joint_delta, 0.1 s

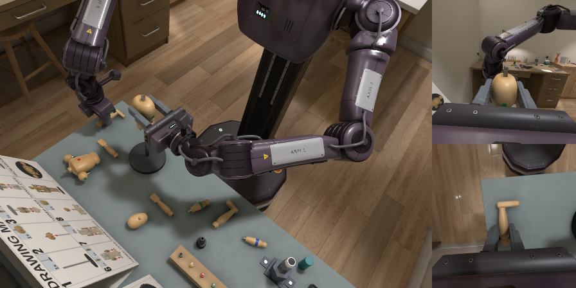R joints 95 33 -127 68 -67 22 -52, 535 -291 16, -17 1 -99, 3 100 0, 20. L joints 54 25 -59 76 -41 41 41, 542 -104 235, -10 -100 0, -100 10 0, 46. Torso joints 721. Base. Camera 887 284 827, -52 -26 -81, -60 79 13

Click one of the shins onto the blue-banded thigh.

R501499500500499501500481 L500500500501500500500490
